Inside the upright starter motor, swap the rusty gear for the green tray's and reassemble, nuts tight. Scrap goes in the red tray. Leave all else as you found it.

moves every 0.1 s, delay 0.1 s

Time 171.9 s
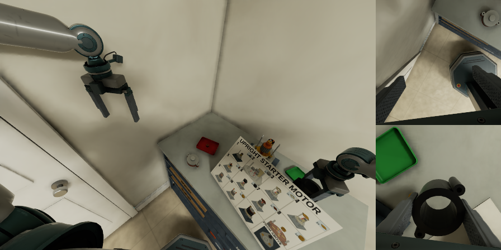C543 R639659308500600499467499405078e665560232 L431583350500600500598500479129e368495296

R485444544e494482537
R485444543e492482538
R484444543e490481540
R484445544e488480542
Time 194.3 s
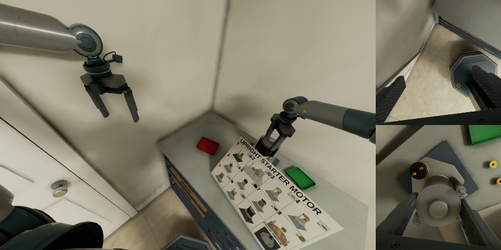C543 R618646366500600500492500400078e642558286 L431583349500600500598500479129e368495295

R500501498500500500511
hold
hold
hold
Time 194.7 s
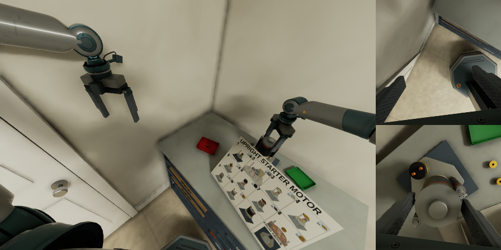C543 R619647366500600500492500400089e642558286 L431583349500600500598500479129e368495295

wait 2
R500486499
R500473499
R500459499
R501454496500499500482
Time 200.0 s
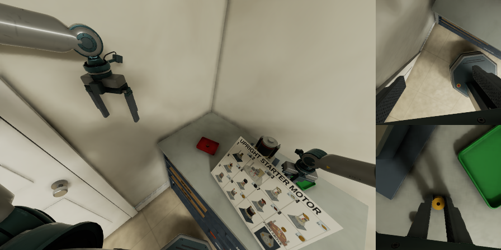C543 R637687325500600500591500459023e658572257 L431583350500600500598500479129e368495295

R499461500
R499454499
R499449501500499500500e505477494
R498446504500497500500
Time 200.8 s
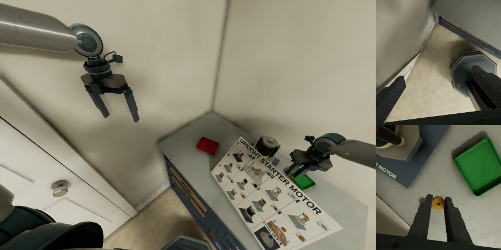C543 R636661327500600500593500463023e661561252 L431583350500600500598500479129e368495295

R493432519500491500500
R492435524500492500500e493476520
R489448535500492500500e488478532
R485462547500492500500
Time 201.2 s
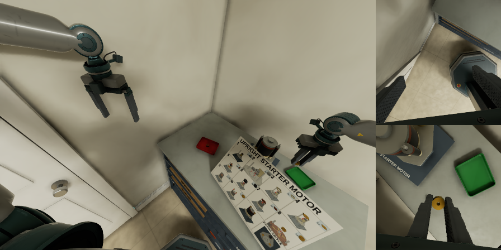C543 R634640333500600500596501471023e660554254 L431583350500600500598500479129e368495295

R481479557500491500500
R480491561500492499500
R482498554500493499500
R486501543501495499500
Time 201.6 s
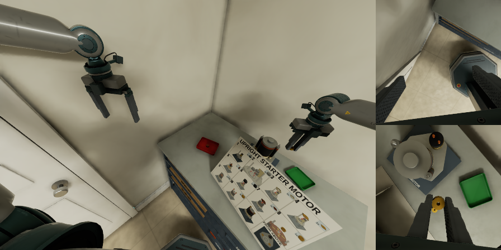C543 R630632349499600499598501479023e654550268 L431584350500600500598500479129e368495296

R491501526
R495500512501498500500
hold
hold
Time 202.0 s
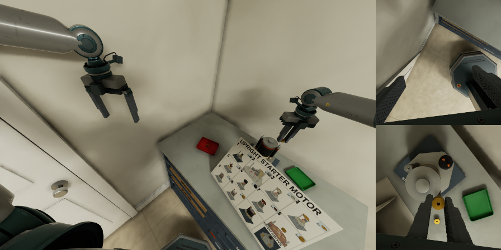C543 R626632360500600500599500484023e648551278 L431584349500600500598500479129e368495295

R500500500
hold
hold
R499501493
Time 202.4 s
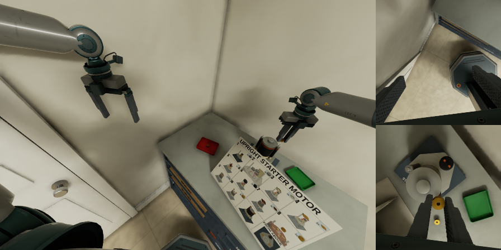C543 R626632360500600500599500484023e648551279 L431584349500600500598500479129e368495295

R499504488
R499508488
R499511492
R500512496
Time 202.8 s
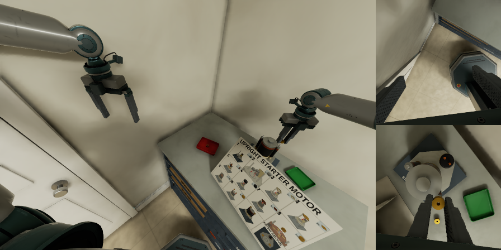C543 R626634358500600500599500484023e649552277 L431584349500600500598500479129e368495295

R500513498
R500512499
R500512499
hold
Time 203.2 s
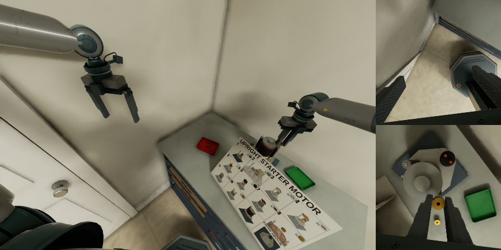C543 R626638357500600500599500484023e649554277 L431584349500600500598500479129e368495295

R500504499
hold
hold
hold
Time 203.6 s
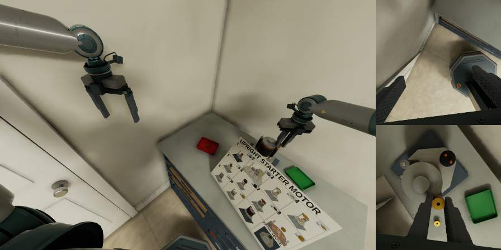C543 R626639358500600500599500484023e649555277 L431584350500600500598500479129e368495296

R500501499500523500500e498498503 Le502500502
R500501499500546500500
R500501499500566500500
R500501499500574500500
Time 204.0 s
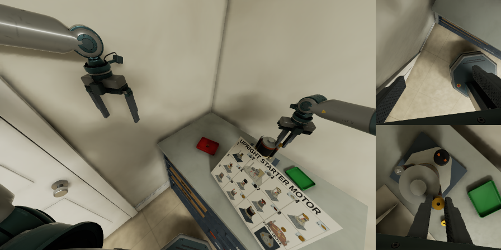C543 R626639358500600500591500460023e649554277 L431584350500600500598500479129e368495296

R500501499500578500500e498499502
R500501499500579500500
R499501499500579500500
R499501499500579500500
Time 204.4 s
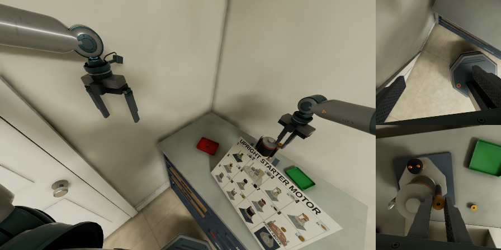C543 R626639358500600500533500406023e649553277 L431584350500600500598500479129e368495296

R499501499500579500500e497498504
R499501499500579500500
R499501499500579500500
R499501499500579500500
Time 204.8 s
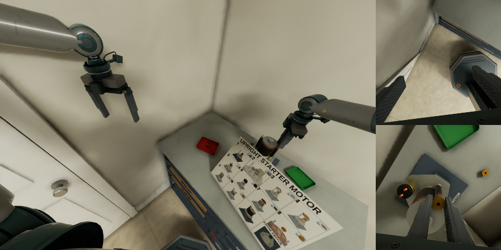C543 R626639358500600500453500412022e649552277 L431583350500600500598500479129e368494295

R499501499500579500500
R499501499500578500500e497497505
R499501499500578500500
R499501500500579500500
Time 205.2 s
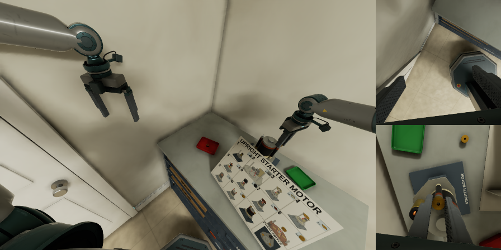C543 R626639358500600500403500476022e649552277 L431583350500600500598500479129e368495295

R499501500500579500500
R499501500500579500500
R499501500500579500500e497498504
R499501500500579500500
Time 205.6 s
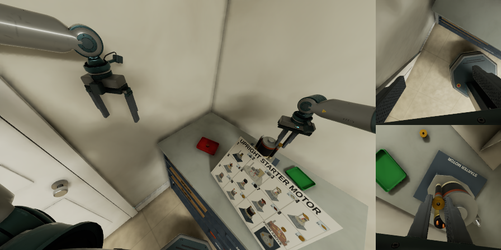C543 R626639358500600500417500555022e649551278 L431583350500600500598500479129e368495296

R499501500500579500500
R499501500500579500500
R499501500500579500500
R500501500500578500500e498498502
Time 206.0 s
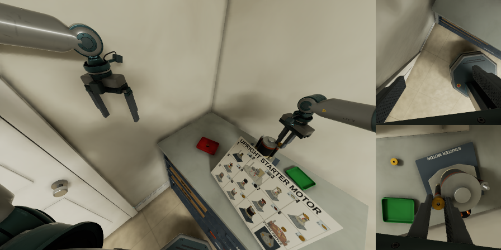C543 R626639358500600500485500599022e649550278 L431583350500600500598500479129e368494295

R500501500500573500500
R500501500500564500500
R499501500500545500500
hold
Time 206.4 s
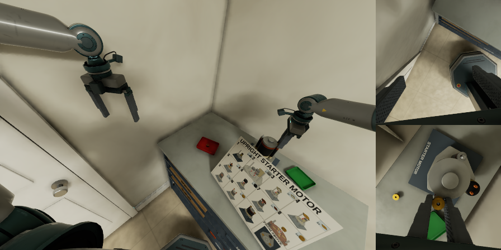C543 R626639358500600500557500582022e648549278 L431583350500600500598500479129e368494295

hold
hold
hold
hold
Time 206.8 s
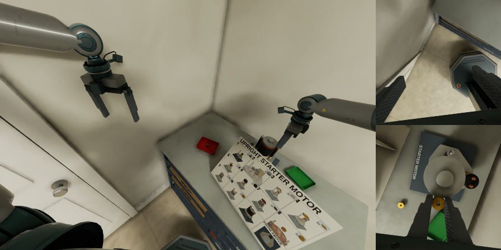C543 R626639358500600500568500573022e648549279 L431583350500600500598500479129e368494295

R500499499
hold
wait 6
R500499499500496500510
R500500499500477500500
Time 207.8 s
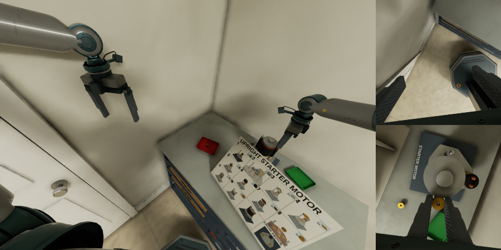C543 R626639357500600500568500573022e648549278 L431583349500600500598500479129e368494295

R499500499500455500500
R499501499500437500500
R499500499500427500500
R500499499500424500500e499502501
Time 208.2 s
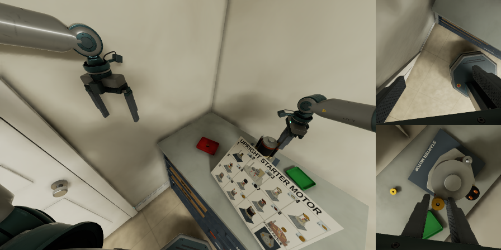C543 R626639357500600500530500596032e648550278 L431583349500600500598500479129e368494295

R500498499500422500500
R500499499500422500500
R500499499500422500500
R500499499500422501500
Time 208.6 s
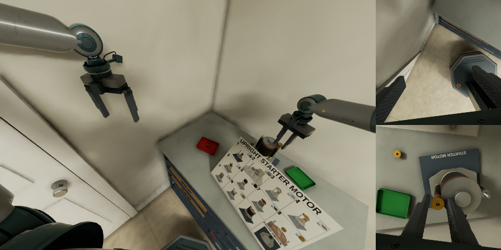C543 R626639358500600500450501586032e649551278 L431583349500600500598500479129e368494295

R500499499500422501500e499502501
R500499498500422501500
R500499498500422500500
R500498498501422500500
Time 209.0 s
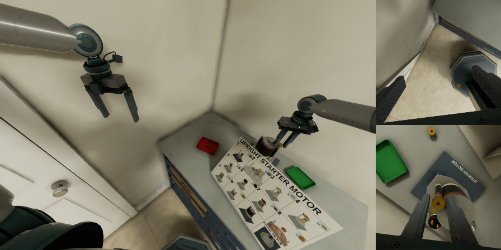C543 R626639357500600500402500521032e649552278 L431583349500600500598500479129e368494295

R499499499501422500500
R500499499500422500500e498502503
R500499499500422500500
R500498499500422500500
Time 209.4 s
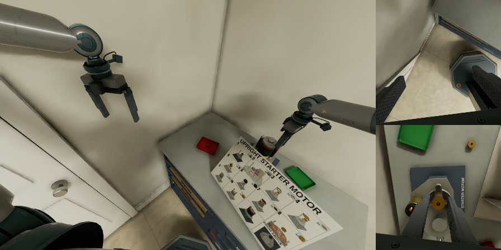C543 R626639357500600500419500442032e649553277 L431583349500600500598500479129e368494295

R499498499500422500500
R500498499500422500500e498502503
R500499498500422500500
R500499499500422500500
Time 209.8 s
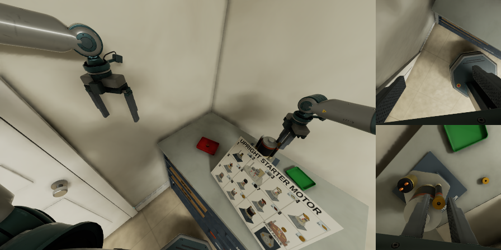C543 R626639357500600500489500401032e649553277 L431583349500600500598500479129e368494295

R500499499500422500500
R500499499500422500500e498500502
R500499499500422500500
R500499499500421500500
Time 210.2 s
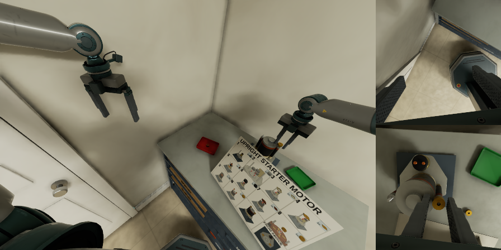C543 R626639357500600500566500425032e649553277 L431583349500600500598500479129e368494295

R499499499500425500500
R499499499500445500500
R500499498500471500467
R500499498500509500500
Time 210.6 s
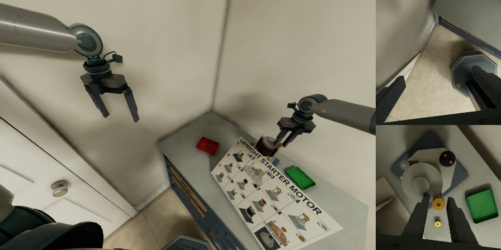C543 R626639358500600500599500488030e649554277 L431583349500600500598500479129e368494295

R499499498500541500500e498498503 Le503500503
R499499498500563500500
R499499498500573500500
R499499499500577500500
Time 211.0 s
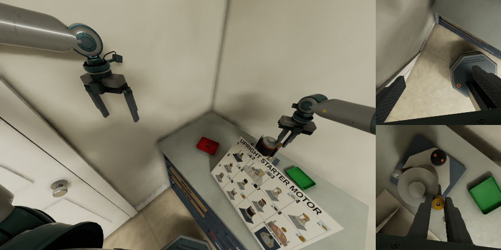C543 R626639357500600500587500451023e649553277 L431583349500600500598500479129e368494295

R499499499500578500500e497497504
R499499499500578500500
R499499499500578500500
R499499499500578500500
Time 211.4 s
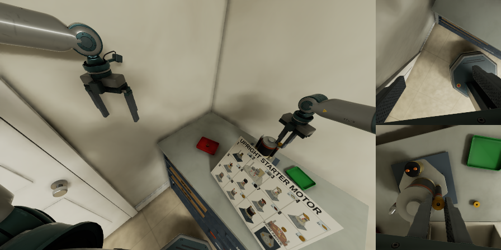C543 R626638358500600500523500403023e649552277 L431583349500600500598500479129e368494295

R499499499500578500500
R499499499500578500500
R499499499500578500500e497497505
R499499500500578500500
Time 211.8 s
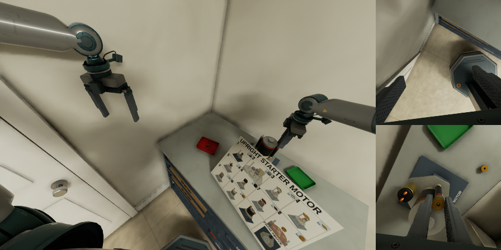C543 R626638357500600500444500417023e649552277 L431583349500600500598500479129e368494295

R499499500500578500500
R499499500500578500500
R499499500500578500500
R499499500500578500500e497498505
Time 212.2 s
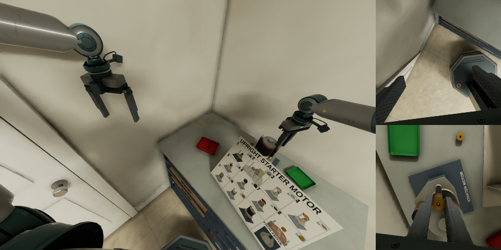C543 R626639357500600500401500486023e649552277 L431583350500600500598500479129e368494295

R499499500500579500500
R500499500500579500500
R500499500500579500500
R500499500500578500500
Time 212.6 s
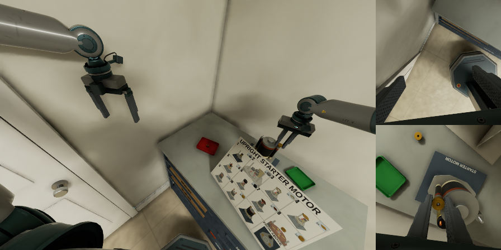C543 R626640357500600500423500564023e649552278 L431584350500600500598500479129e368495295

R500499500500578500500e498498502
R500499500500578500500
R500499500500578500500
R500499500500578500500e497495504
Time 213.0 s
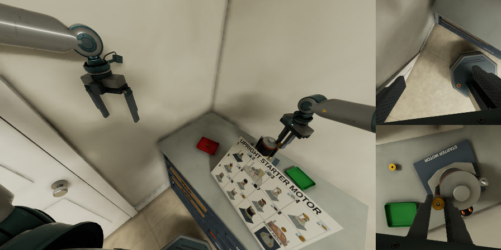C543 R626639357500600500496500600023e649551278 L431583349500600500598500479129e368494295

R500499499500574500500
R500499499500555500500
R500499499500533500500
hold
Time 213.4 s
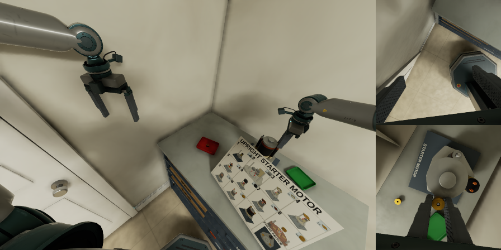C543 R626639357500600500563500578023e649549278 L431583349500600500598500479129e368494295

hold
hold
hold
R500499499500477500510
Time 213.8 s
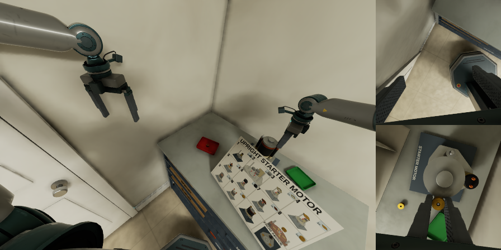C543 R626639357500600500569500573023e649549278 L431583349500600500598500479129e368494295

R500499499500453500509
R500499499500434500500
R500499498500426500500
R500499498500424500500e499502501
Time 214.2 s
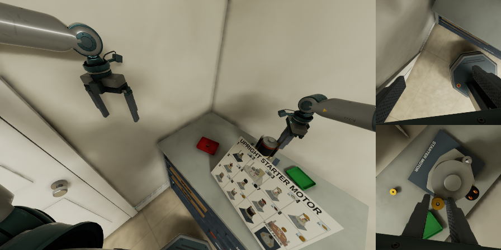C543 R626639358500600500529500596032e649550278 L431583349500600500598500479129e368494295

R500499498500422500500
R500499499501422500500
R500499499501422500500
R500499499501422500500
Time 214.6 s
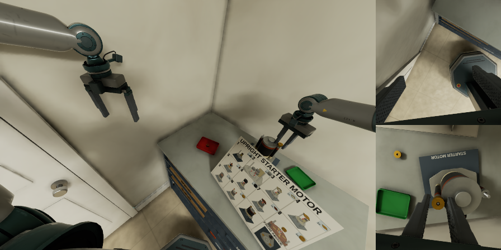C543 R626639357500600500450500586032e649550278 L431583349500600500598500479129e368494295

R500499499500422500500e498502503
R500499499500422500500
R500499499500422500500
R499499499500422500500
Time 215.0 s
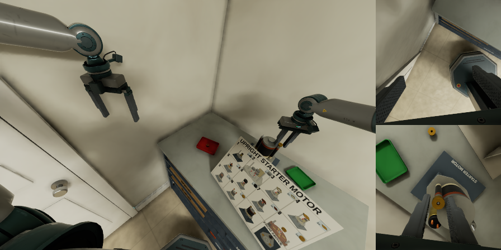C543 R626639357500600500402500521032e649551277 L431583349500600500598500479129e368494295

R500499499500422500500e498502503
R500499498500422500500
R500499499500422500500
R499499499500422500500
